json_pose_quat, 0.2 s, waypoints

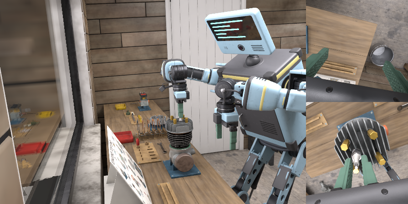R 481 -121 294, 0 0 -100, -48 -88 0, 19. L 507 207 263, 0 -1 -100, 34 94 -1, 110. Base. Camera 1253 959 672, -49 -84 -23, -86 51 -6
{"right": {"position": [0.481, -0.121, 0.294], "rotation": [0.000, -0.969, 0.249, 0.002], "gripper": 0.019}, "left": {"position": [0.507, 0.207, 0.263], "rotation": [0.001, 0.171, 0.985, -0.006], "gripper": 0.110}, "base": [0.000, 0.000, 0.000]}

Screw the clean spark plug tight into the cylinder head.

{"right": {"position": [0.481, -0.121, 0.295], "rotation": [0.002, -1.000, 0.022, -0.001]}, "left": {"position": [0.507, 0.208, 0.264]}}
